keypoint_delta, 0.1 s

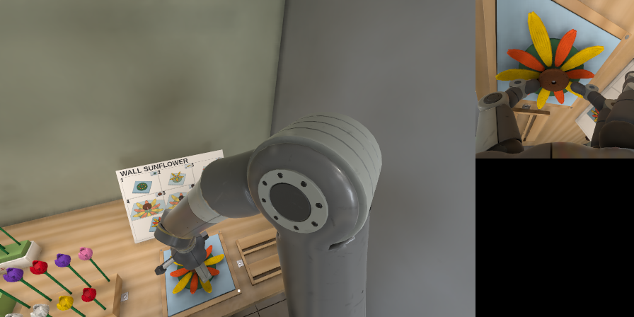R -142 695 338, 2 98 18, -62 -13 77, 56, tips 0 -40 166, 30 125 157, 0 40 168, -30 124 157. Base. Camera 751, 0 60 80, 100 0 0

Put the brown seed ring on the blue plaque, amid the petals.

R499499504495500497501504490t500502497i500499500m500500500r500500500 B500500500
